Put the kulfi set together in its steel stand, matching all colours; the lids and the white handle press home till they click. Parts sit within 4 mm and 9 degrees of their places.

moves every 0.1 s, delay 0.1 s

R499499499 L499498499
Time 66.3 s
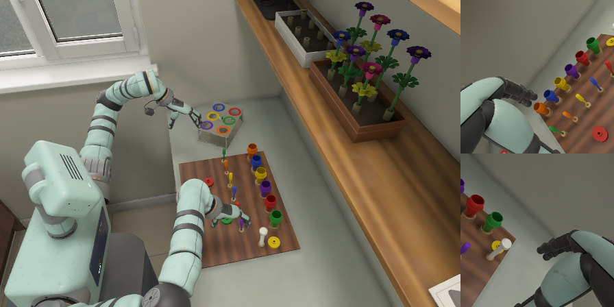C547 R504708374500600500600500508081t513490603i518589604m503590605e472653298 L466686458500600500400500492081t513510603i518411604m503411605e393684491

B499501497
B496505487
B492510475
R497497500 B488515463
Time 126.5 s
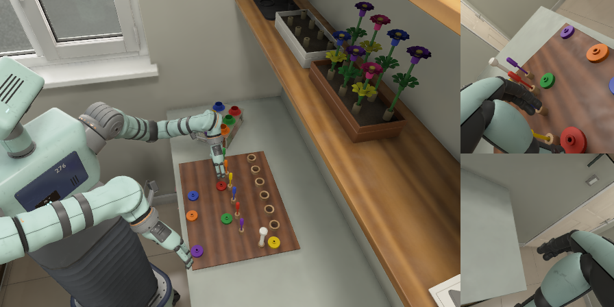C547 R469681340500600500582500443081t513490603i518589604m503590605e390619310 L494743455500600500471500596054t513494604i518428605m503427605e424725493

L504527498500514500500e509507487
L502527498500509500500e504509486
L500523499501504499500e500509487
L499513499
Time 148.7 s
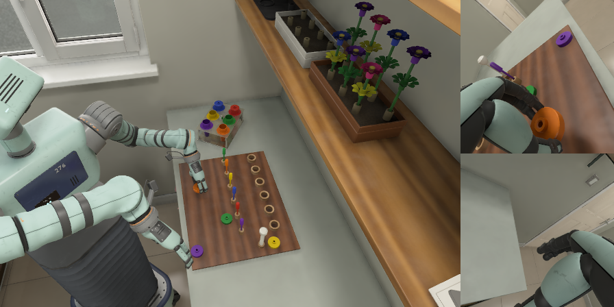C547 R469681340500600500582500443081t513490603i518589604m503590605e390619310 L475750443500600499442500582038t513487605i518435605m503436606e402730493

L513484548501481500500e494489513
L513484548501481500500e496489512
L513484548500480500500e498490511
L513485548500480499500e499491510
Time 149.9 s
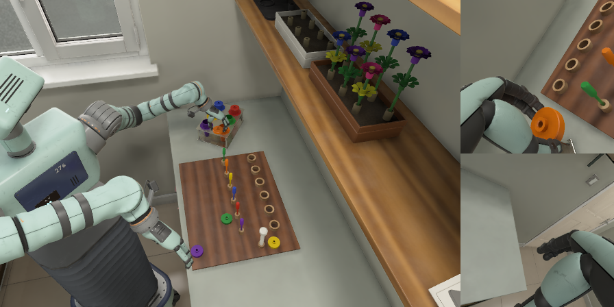C547 R469681340500600500582500443081t513490603i518589604m503590605e390619310 L495731506500600499400500509038t513486605i518435605m503436606e405716507

L509502535501485500500
L505511521501491500500e507507494
L501517509
L499512502501499500500t500488498i500506499m500506498
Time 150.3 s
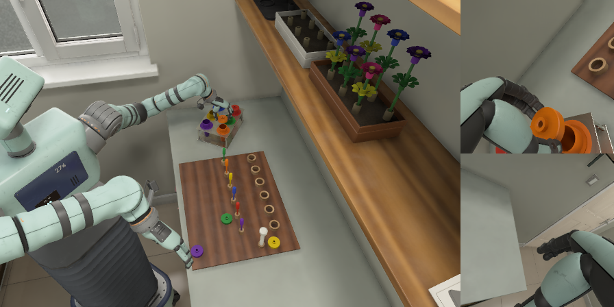C547 R469681340500600500582500443081t513490603i518589604m503590605e390619310 L499733521500600499401500488038t513486605i518435605m503436606e409714508

Lt499490498i500504499m500505498
L499499499
hold
L499500500t500490499
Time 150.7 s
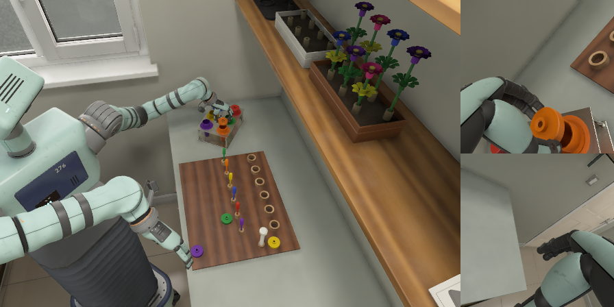C547 R469681340500600500582500443081t513490603i518589604m503590605e390619310 L499736522500600500401500487039t512487604i518435605m503436605e409716506

L498508501501500500500
L498515501502500500500
L498514500
L499510499
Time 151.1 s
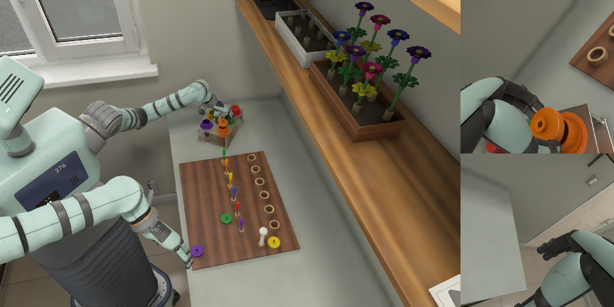C547 R469681340500600500582500443081t513490603i518589604m503590605e390619310 L499740522500600501401500487039t512487604i518435605m503436605e408718505

L499507500500500500500
L498505500
L498503500
hold
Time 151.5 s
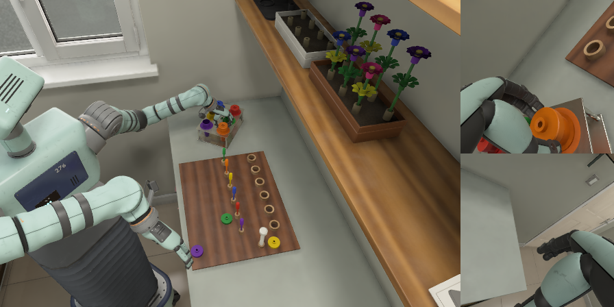C547 R469681340500600500582500443081t513490603i518589604m503590605e390619310 L499744522499600502401500487039t512487605i518435605m503436605e408720503

L499498499
Lt502490499i499504500
Lt501492499i499503500m500504499
L499498500500501500500t500497500i500501500m500501500
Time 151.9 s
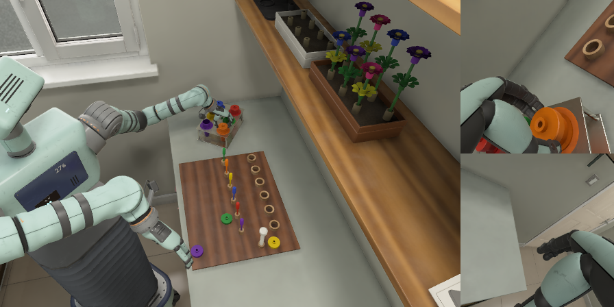C547 R469681340500600500582500443081t513490603i518589604m503590605e390619310 L499745522499600502401500487039t512487605i518435605m503436605e408720503

L499498500500502500500t499501500i501500500m500499500
L498498500500503500500t499501500i501499500m500499500
L498498500500503500500t499502500i500498500m500498500
L499497500500502500500t500502500i500497500m500497500
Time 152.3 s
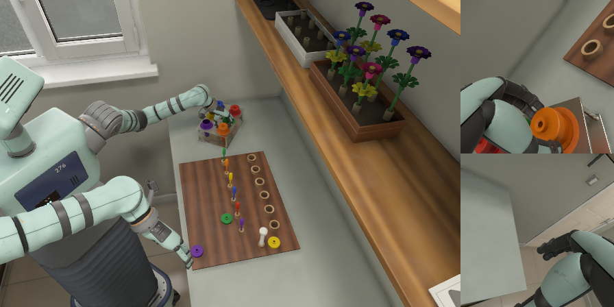C547 R469681340500600500582500443081t513490603i518589604m503590605e390619310 L499745522499600502401499489042t512488605i519434605m503434605e408719504

L499495499500502500500t500506500i500494500m500494500
L498485498500502500500t500510500i500489500m500489500
L498475494500503499500t500514500i499485500m501485500
L499474480500507499500t500513500m501487500e502493506
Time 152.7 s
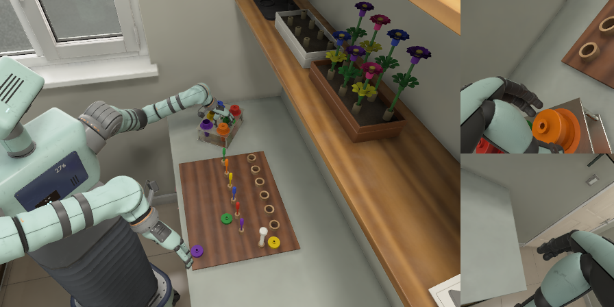C547 R469681340500600500582500443081t513490603i518589604m503590605e390619310 L499742522499600502400499493053t512494605i519427605m503428605e408718505

L500478464500512500500e504496503
L501484453500515501500e505498501
L501489447499518500500t501500500
L501493444499519500500
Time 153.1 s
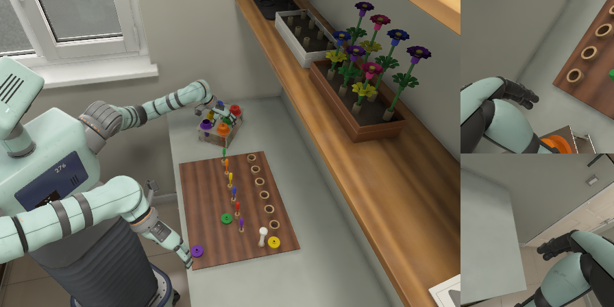C547 R469681340500600500582500443081t513490603i518589604m503590605e390619310 L500733509500600502400499509078t512506605i518416605m504416605e409716507

L501494444499519500500
L501493444499519500500e515500498
L500493444499519500500e519500496
L501494444499519500500e521500495
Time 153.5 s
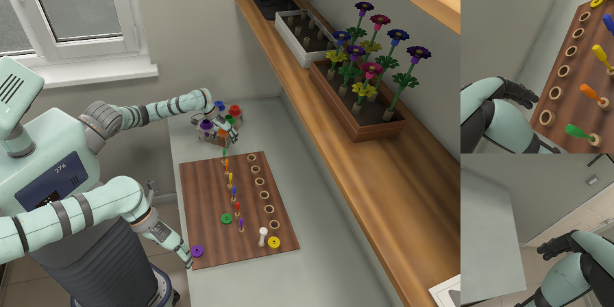C547 R469681340500600500582500443081t513490603i518589604m503590605e390619310 L500731484500600502407499536078t513506605i518416605m504415605e414715506

L501495443499519501500e524499494
L501496443498519501500e527500491
L501497444498519500500e528501489
L501498444499519500500e530502486
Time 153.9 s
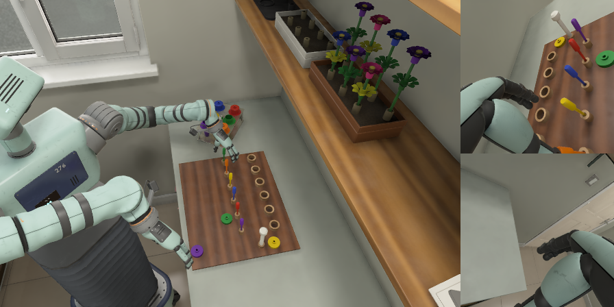C547 R469681340500600500582500443081t513490603i518589604m503590605e390619310 L501729460500600501421499561078t513506605i518416605m504415605e424715504

L501501444499519500500e531504481
L501507445499518500500e528507476
L500513447499518500500e525511472
L500522450499517500500
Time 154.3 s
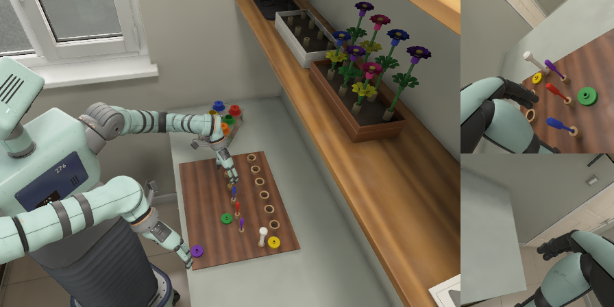C547 R469681340500600500582500443081t513490603i518589604m503590605e390619310 L502731436500600501441499581078t513506605i518416605m504415605e437716496

L501531456499515500500
L500539466499511499500
L499543476499507499500e492524472
L499539487499504499500e489520479
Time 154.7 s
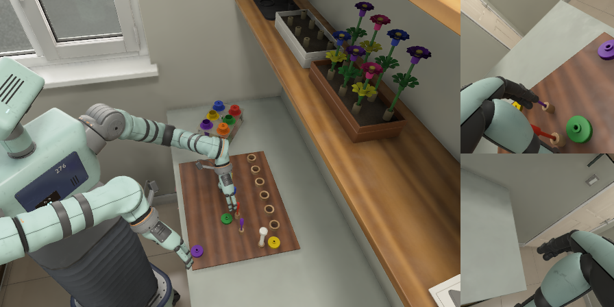C547 R469681340500600500582500443081t513490603i518589604m503590605e390619310 L502745417499600501460499592078t513506605i518416605m504415605e442723483

L498529495500502499500e490513487
L498515499
L499503500500500500500
hold
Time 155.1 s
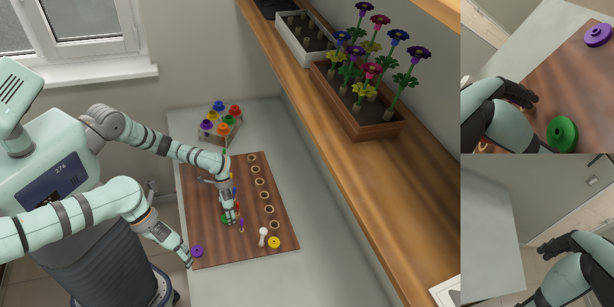C547 R469681340500600500582500443081t513490603i518589604m503590605e390619310 L502758414500600500464500593078t513506605i518416605m504415605e438730477

L499498499
L499500499t500498500i500503500m500502500
L498509499t500492500i500509500m500508500
L497518500t500489500i500512500m500512500
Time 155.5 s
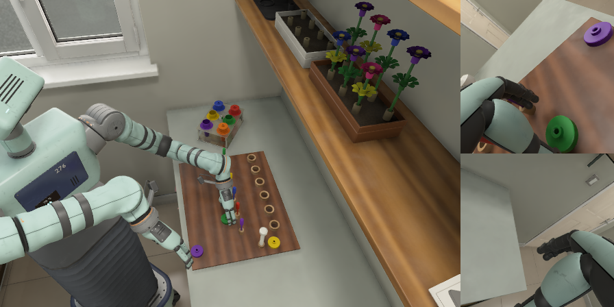C547 R469681340500600500582500443081t513490603i518589604m503590605e390619310 L502759414500600500463500593077t513505605i518416605m504416605e438730477

L498517500t500490500i500512500m500512500
L499512500t500490500i500512500m500512500
L499505500t500490500i500512500m500512500
L498500500t500490500i500505500m500511500
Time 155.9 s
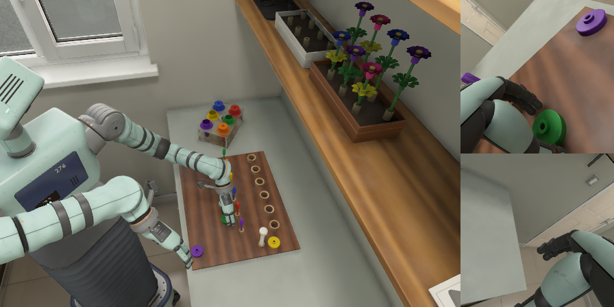C547 R469681340500600500582500443081t513490603i518589604m503590605e390619310 L502766414500600500463500593051t513493605i517431605m504429605e435732475

Lt500491500i500505500m500505500
Lt500500499i500502500m500500499
Lt500495499i500506499m500502499
L499496500t500489498i500509498m500504498
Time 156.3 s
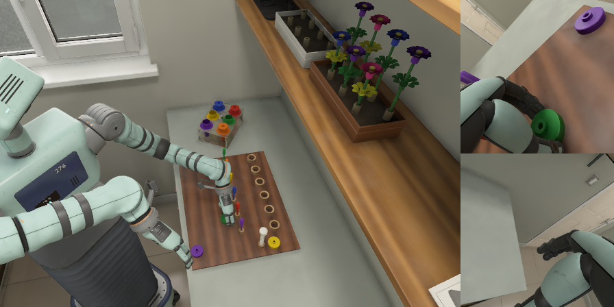C547 R469681340500600500582500443081t513490603i518589604m503590605e390619310 L502766414500600500463500593040t513489605i518436606m504436606e435732475

L499486500t500487498
L499473499t501485498i500510498m500506499
L499460499e513489507
L499452501e517485509
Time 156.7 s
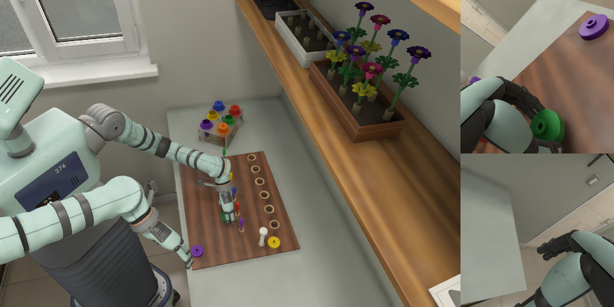C547 R469681340500600500582500443081t513490603i518589604m503590605e390619310 L502761414500600500463500593039t513489604i518438605m504437605e437730477

L499451506500498500500e516482514
L499455514500495500500e512481518
L499464528500491500500
L499474540500487500500
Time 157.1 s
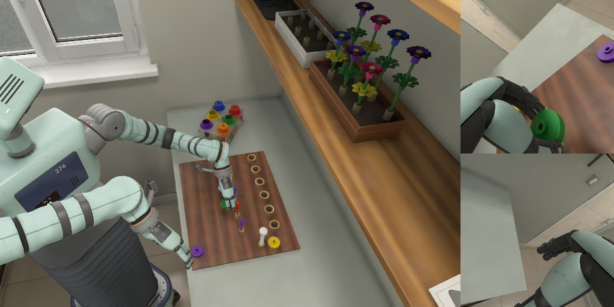C547 R469681340500600500582500443081t513490603i518589604m503590605e390619310 L502741417500600500460500592039t513489604i518438605m504437605e443723483

L500482547500485500500
L500488550500484501500e478493523
L500491551500484500500
L500492551500483500500
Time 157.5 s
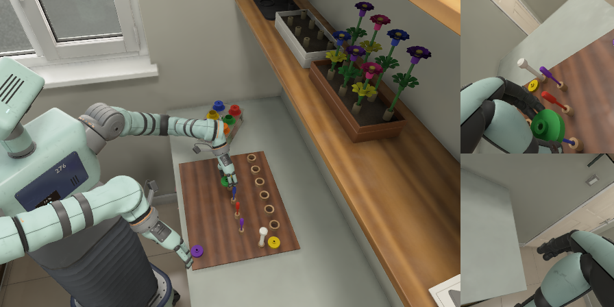C547 R469681340500600500582500443081t513490603i518589604m503590605e390619310 L503733436500600500441500581039t513489604i518438605m504437605e436717495

L500493551500483500500
L501494551501483500500e480497512
L501494552501483500500e481498509
L500495552501483500500e482497509
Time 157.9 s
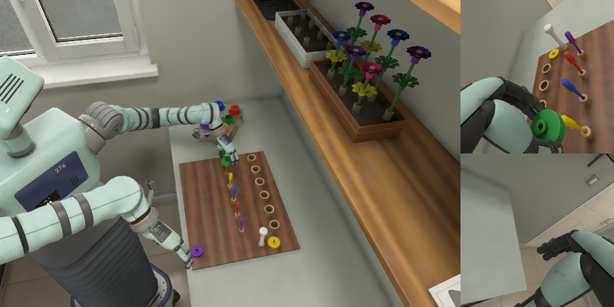C547 R469681340500600500582500443081t513490603i518589604m503590605e390619310 L504730459500600499423501563039t513489604i518438605m504437605e426715503

L500496552501483500500e484496508
L500496551501483500500e487497507
L500497552501483500500e489497506
L500498552501483500500e491497504
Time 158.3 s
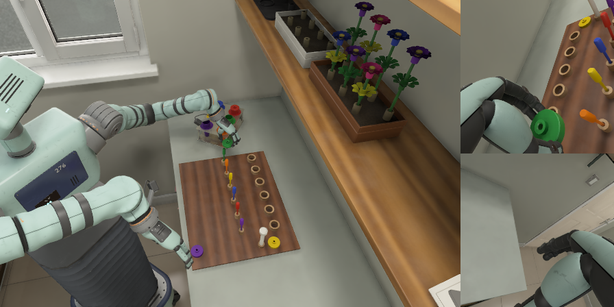C547 R469681340500600500582500443081t513490603i518589604m503590605e390619310 L504728482500600500409500542039t513489604i518438605m504437605e419713507

L500497552500483500500e494497503
L500498552501483500500e496497503
L500500552501483500500e499497503
L500500553501483500500e501496502
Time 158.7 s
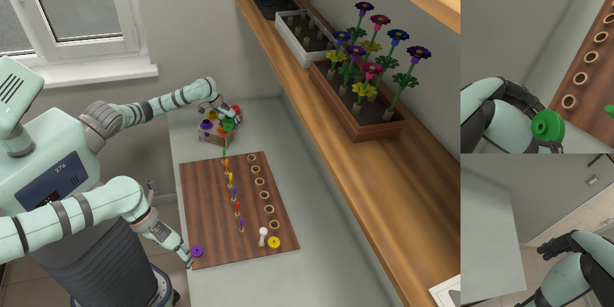C547 R469681340500600500582500443081t513490603i518589604m503590605e390619310 L505727505500600499402500517039t513489604i518438605m504437605e416711509

L500500552501483500500e504495502
L500502550501483500500e506495502
L499508546501485500500e507498500
L499513538501487500500
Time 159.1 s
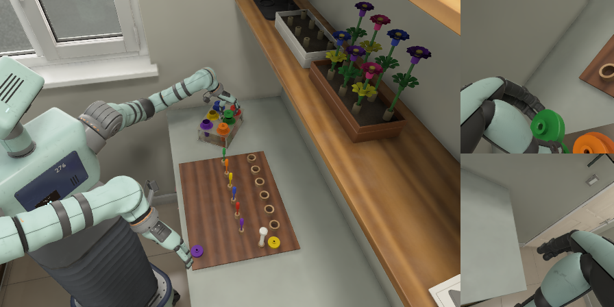C547 R469681340500600500582500443081t513490603i518589604m503590605e390619310 L506728527500600499400500492039t513489604i518438605m504437605e417709510

L499518523501492500500t502485498i499509498
L499520509501497500500
L499512502501499500500
L498503500
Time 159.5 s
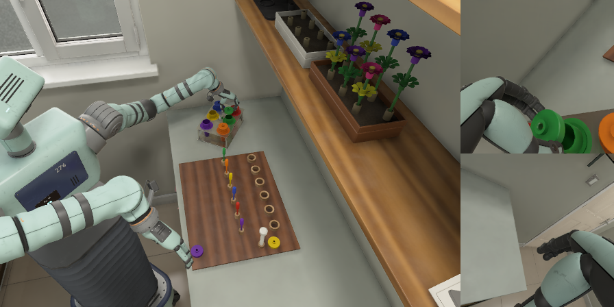C547 R469681340500600500582500443081t513490603i518589604m503590605e390619310 L507735538500600499402500480039t513489605i518438605m504438605e419710509

hold
hold
L499508500500500501500
L500516500
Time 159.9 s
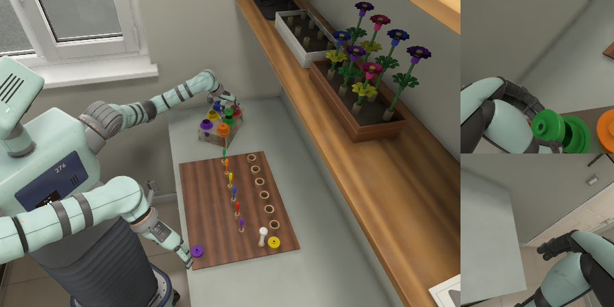C547 R469681340500600500582500443081t513490603i518589604m503590605e390619310 L507736538500600500402500479039t514489605i517438605m504438605e419711508

L500515500
L499511500
L498507500
L498505500
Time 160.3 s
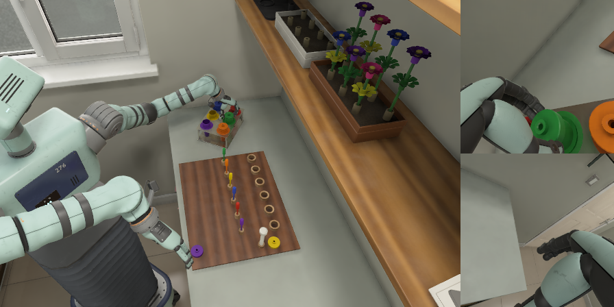C547 R469681340500600500582500443081t513490603i518589604m503590605e390619310 L507743539499600500402499480039t514489605i517438605m504438605e419713507

L499502499
hold
hold
L498498500
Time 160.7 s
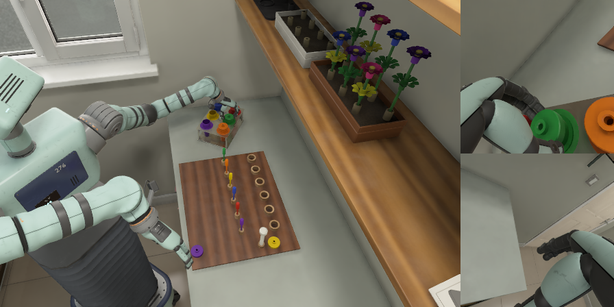C547 R469681340500600500582500443081t513490603i518589604m503590605e390619310 L507745539499600500402499479039t514489605i517438605m504438605e419714506

hold
hold
Lt500485498
L498498500
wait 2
L498498500500501500500t500489499i500507499m500503499
L498497500500502500500t500496500i500502500m500501500
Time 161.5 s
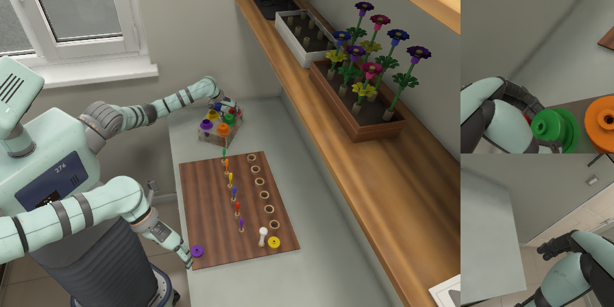C547 R469681340500600500582500443081t513490603i518589604m503590605e390619310 L507745539499600500402499479039t513489605i517438605m504438605e419714506

L499498500500503500500t500501500i500499500m500499500
L499498500t500501500i500499500m500499500
L498498499500502500500t500502500i500498500m500498500
L498495499500503500500t500502500i500498500m500497500
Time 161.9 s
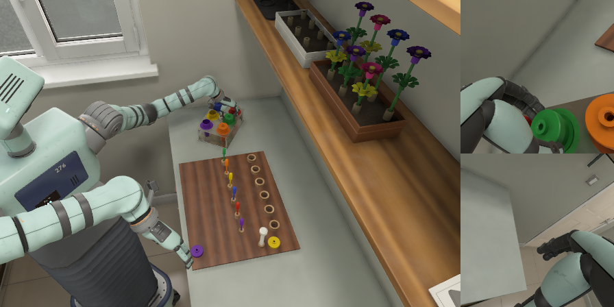C547 R469681340500600500582500443081t513490603i518589604m503590605e390619310 L507745539499600500402499483042t513491605i518436605m503436605e419713506

L499486499t500505500i500493500m500493500
L500477496500502500500i500493500m500492500
L504475485500505500500t499502500i500494500m500494500
L508478473500509500500
